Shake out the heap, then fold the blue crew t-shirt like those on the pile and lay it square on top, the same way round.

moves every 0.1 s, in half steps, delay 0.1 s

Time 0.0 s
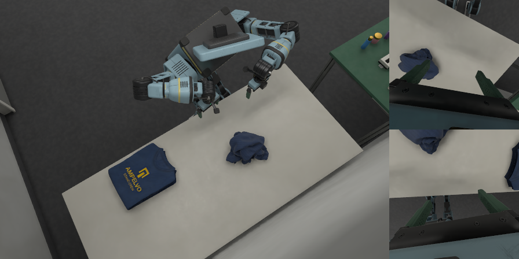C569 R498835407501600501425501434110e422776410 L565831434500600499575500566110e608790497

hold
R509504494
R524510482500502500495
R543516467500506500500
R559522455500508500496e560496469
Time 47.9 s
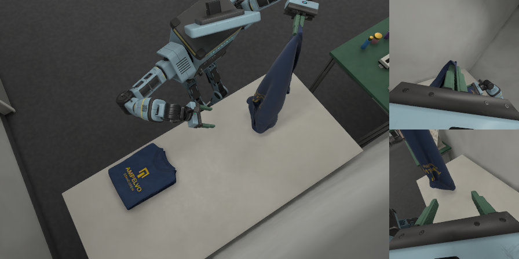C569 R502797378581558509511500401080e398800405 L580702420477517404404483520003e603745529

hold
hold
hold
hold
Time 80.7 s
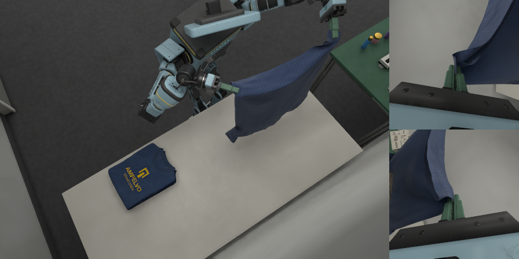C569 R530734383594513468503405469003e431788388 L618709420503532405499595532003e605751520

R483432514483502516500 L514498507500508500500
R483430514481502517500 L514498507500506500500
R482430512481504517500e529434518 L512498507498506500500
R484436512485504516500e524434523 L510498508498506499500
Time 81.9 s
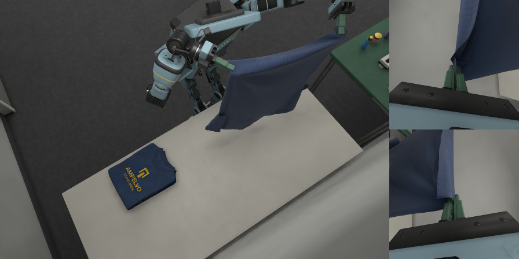C569 R524708389589526461524403490003e443764394 L623708423494531405502595531003e604751519

L500500500
hold
hold
hold
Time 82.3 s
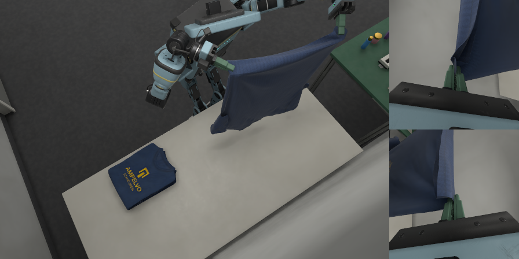C569 R524708389589526461524403490003e443764394 L623708423494531405502595531003e604751519

hold
hold
hold
hold
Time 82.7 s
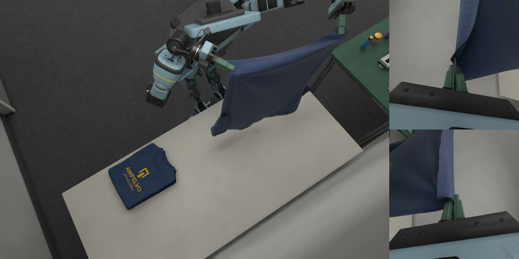C569 R524708389589526461524403490003e443764394 L623708423494531405502595531003e604751519

hold
hold
hold
hold
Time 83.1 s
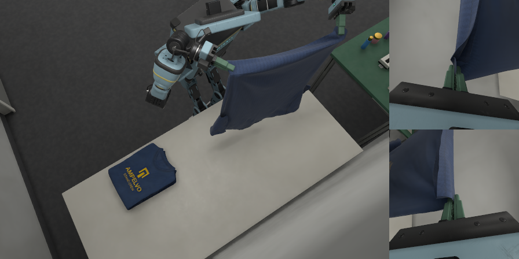C569 R524708389589526461524403490003e443764394 L623708423494531405502595531003e604751519

hold
hold
R498504500 L500504500
R498530500 L500532500
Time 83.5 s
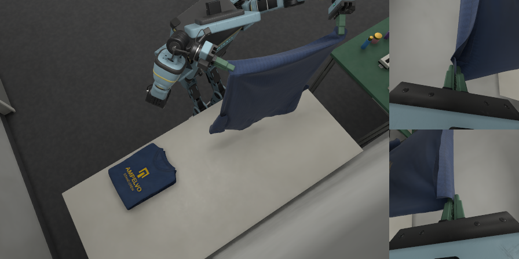C569 R523708389589526461524403490003e443764394 L623709423494531405502595531003e605752519

R500560502 L502560500
R502574501 L504576501e560552543
R500574502 L500576502e550548544
R499572502 L499576502e542546537
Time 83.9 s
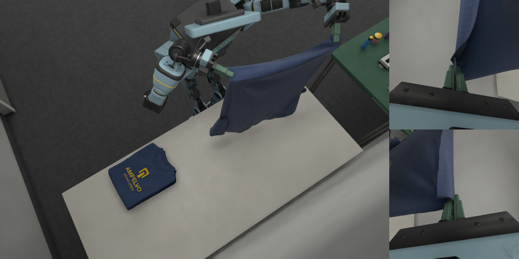C569 R524723389589525461523403490003e436775390 L623723423495531405502595531003e616762528

R498568500 L498572500e534544531
R500530500 L498532500
R500486500 L500486500
R498464500 L500462502
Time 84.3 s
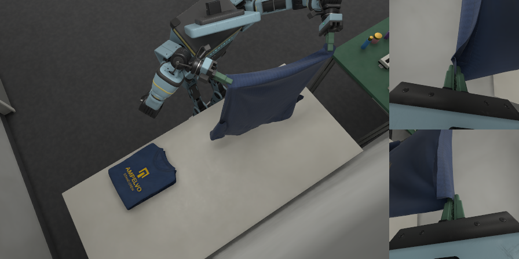C569 R523730389589525462523403490003e433779390 L623730423494531405502595531003e620766531

R498462500 L500462500
R500462500 L500462500
R500462498 L502462500
R500462500 L502462500
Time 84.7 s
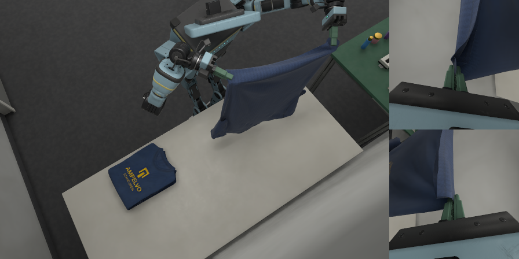C569 R523722389589526462524403490003e438774391 L623722423494531405502595531003e616761527

R500462500 L500460500
R500462500 L500460500
R498462500 L500462500
R500462500e512470514 L500462500
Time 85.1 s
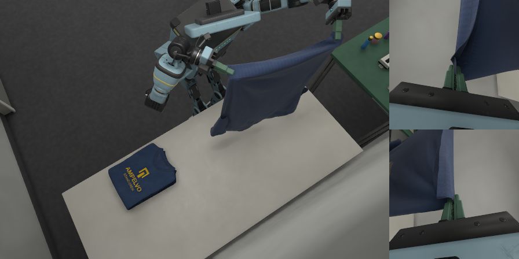C569 R523713389589526462524403490003e442768392 L623713423494531405502595531003e609755522

R500462500 L500460500
R498462499 L500460500
R498460499 L500458500
R500478500 L502478500
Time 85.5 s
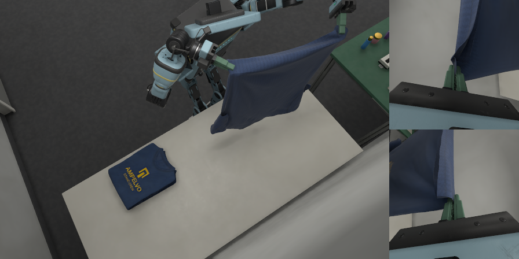C569 R523705389589526462524403490003e445762396 L623705423494531405502595531003e597747515

R500510500 L500510500
R502534500 L504534501
R502538501 L504542501
R500536502 L500540502
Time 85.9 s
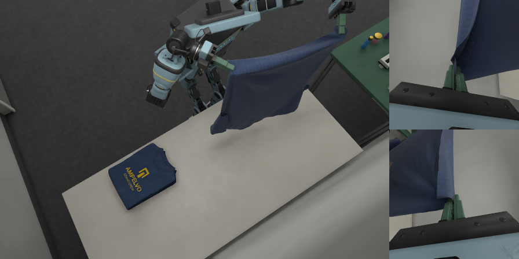C569 R524710389589526461523403490003e443765394 L623710423495531405502595531003e606752520

R496536501 L498538500
R498538500 L498538500
R500538500 L500538500
R502538500 L502538501
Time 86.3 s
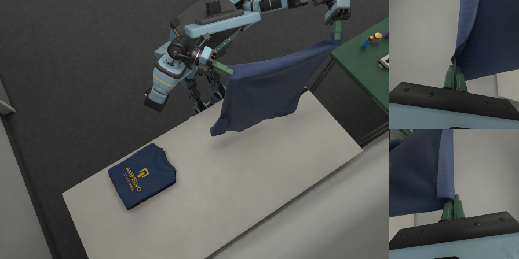C569 R523718389589525461523403490003e439771391 L623718423494531405502595531003e613759525

R500538500 L502540501
R498536500e477518497 L500538500
R498536500 L498538500
R498538500 L498536500
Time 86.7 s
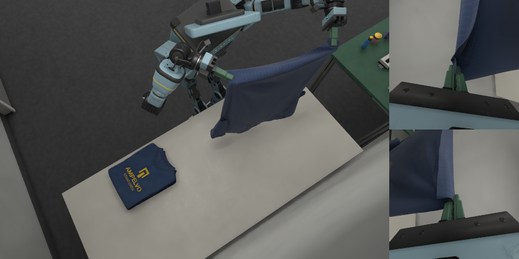C569 R523726389589525461523403490003e434776390 L623726423494531405502595531003e618764529

R500540500 L500540500
R500536502 L500538500
R500534500 L500534502e512516518
R500510500 L500510502e502500510
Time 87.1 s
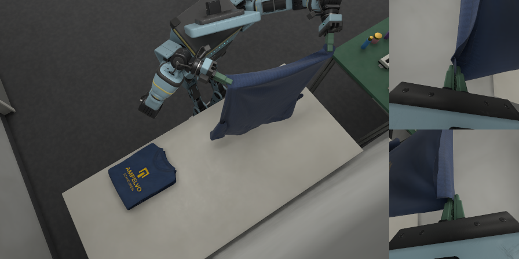C569 R523734389589525461523403490003e431782389 L623735423494531405502595531003e622769533

R498480500 L498480500
R498462500 L498462500
R500462500 L500462500
R500462500 L502462500
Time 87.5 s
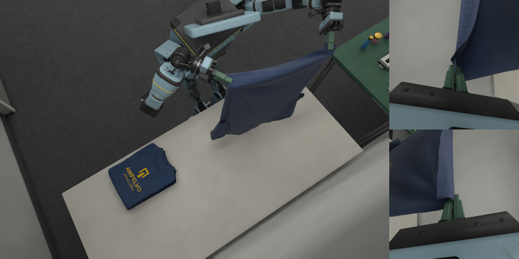C569 R523728389589526462524403490003e434778390 L623729423494531405502595531003e619766530

R500462500 L500462500
R500462500 L500462500
R500462500 L500462500
R500462500 L502460500
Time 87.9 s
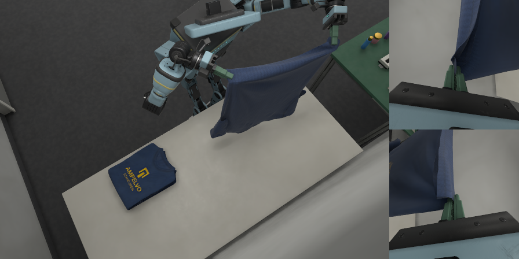C569 R523720389589526462524403490003e439773391 L623720423494531405502595531003e615760526

R500464500e511474510 L502460500
R498462500 L500460500
R498462499 L500462500
R500462500 L500462500
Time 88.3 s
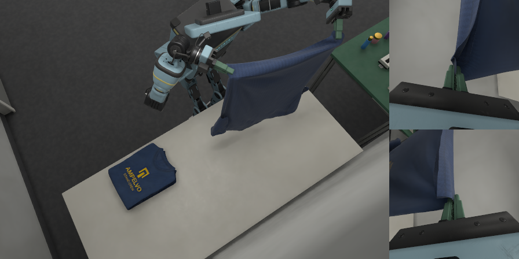C569 R523712389589526462524403490003e442767393 L623712423494531405502595531003e608754521

R500462500 L502462500
R500462500 L502460500
R500470498 L500468500
R498498499 L498496500
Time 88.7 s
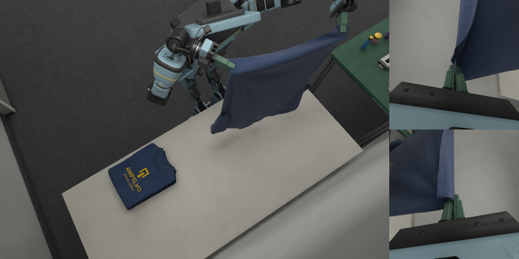C569 R524704389589526461524403490003e446761396 L623704423494531405502595531003e596746514

R498524500 L500526500
R502536501 L504540501
R502538501 L504540501
R500538500 L500540502
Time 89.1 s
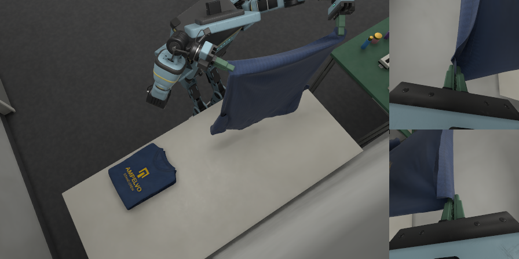C569 R524711389589525461523403490003e443766393 L623711423494531405502595531003e607753521

R498538499 L496538501
R498538500e478522493 L498538500
R500536502 L502538500
R500538502 L502538501
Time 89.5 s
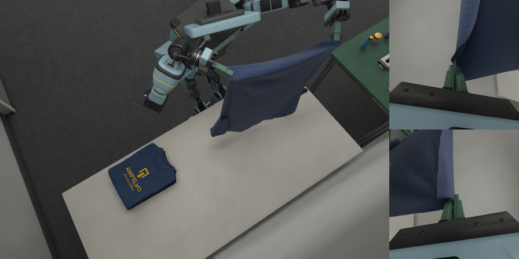C569 R523719389589525461523403490003e438772391 L623719423494531405502595531003e614760525

R500538500 L500538502
R498536500 L498538500
R498536500 L498538500
R500538500 L500538502
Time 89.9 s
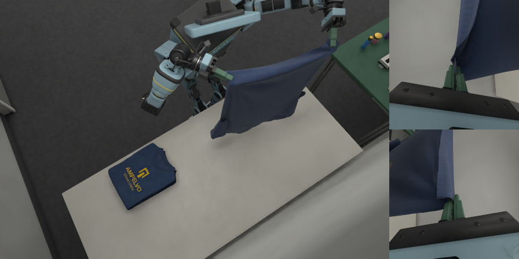C569 R523727389589525461523403490003e434778390 L623728423494531405502595531003e619765529

R500536500 L500536502
R500536502 L500538500
R500516500 L500516500
R500472500 L500472500
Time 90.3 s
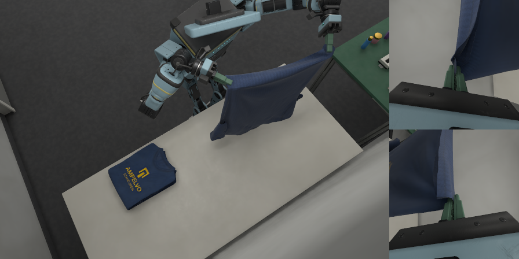C569 R523734389589525462523403490003e431782389 L623734423494531405502595531003e622770532

R498436500 L500434500
R498426500e534444512 L500424500
R500424498 L500424500
R500424498 L500424500
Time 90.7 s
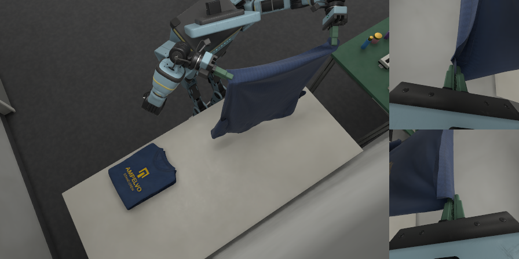C569 R523719389589526462524403490003e438772391 L623719423494531405502595531003e614760525

R500426500 L502424500
R498448500 L500446500
R498478500 L500478500
hold
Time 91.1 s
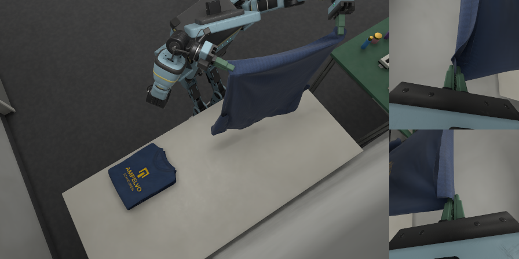C569 R523708389589526461524403490003e444764394 L622708423494531405502595531003e604751518

hold
hold
hold
hold
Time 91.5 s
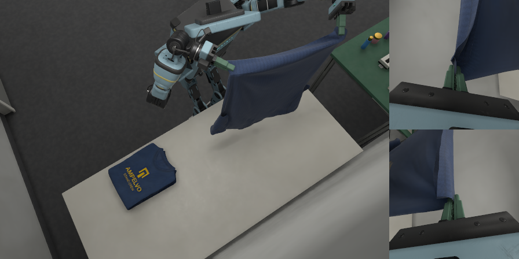C569 R523708389589526461524403490003e444764394 L623708423494531405502595531003e604751519

hold
hold
hold
hold
hold
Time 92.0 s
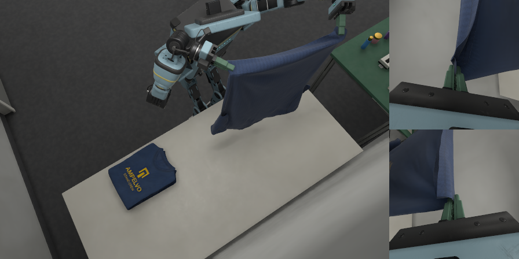C569 R523708389589526461524403490003e444764394 L623708423494531405502595531003e604751519

hold
hold
hold
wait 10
R504502507504496499500 L507500494499498504500
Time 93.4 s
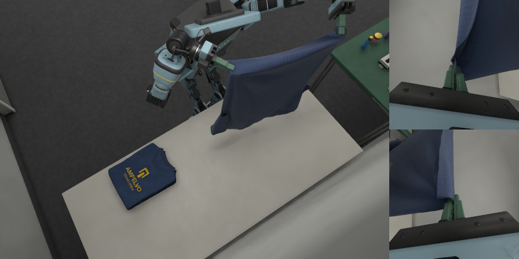C569 R523708389589526461524403490003e444764394 L623708423494531405502595531003e604751519

R508504515510494498500 L514502488496494509500
R513506521516490496500 L522506480493492514500
R519508528517486496500 L529508474492490518500
R522510532520486497500 L530508472493488520500
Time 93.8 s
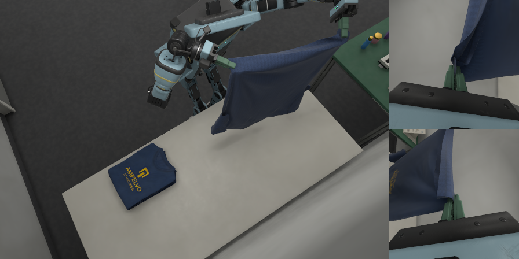C569 R526709394592527471522404481003e446765393 L627710419496527404490596527003e604753516

R520510532522486497500 L528506473492488518500
R518508533521486495500 L527506475490488519500
R518508533521486495500 L527506475491488521500
R518508533521486495500e505510495 L527506477493490520500
